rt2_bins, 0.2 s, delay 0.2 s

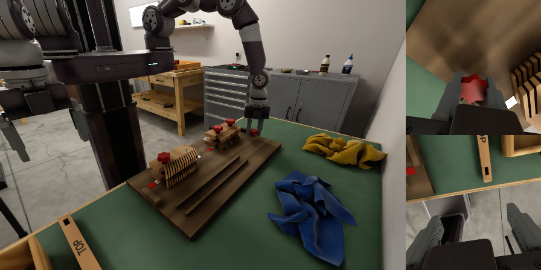R 301 -303 206, 0 0 -100, -1 -100 0, 94. L 469 315 49, 0 0 -100, -86 -51 0, 33. Base. Camera 755 -355 395, -58 68 -46, 76 64 -1

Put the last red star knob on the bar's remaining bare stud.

0 128 128 128 128 128 128 0 123 113 149 127 128 172 255 128 128 128
